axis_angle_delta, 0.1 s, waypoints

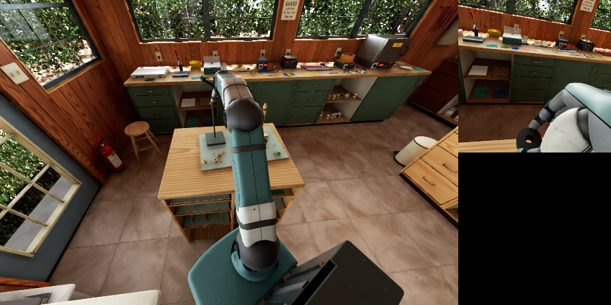R 750 -264 305, 42 27 -86, 54 -84 0, 16, tips 15 26 124, 15 69 125, 6 44 65. Base. Camera 8 128 723, 58 -39 -71, -56 -83 0

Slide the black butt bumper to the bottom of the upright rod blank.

position: 0.5 0.4 -0.5; rotation: 0.09 0.06 -0.99 1.2; gripper: 0.1; thumb: 0.0 0.7 -0.1; index: 0.0 -0.6 -0.1; middle: 0.0 0.0 0.1
base: 0.0 0.0 -0.1
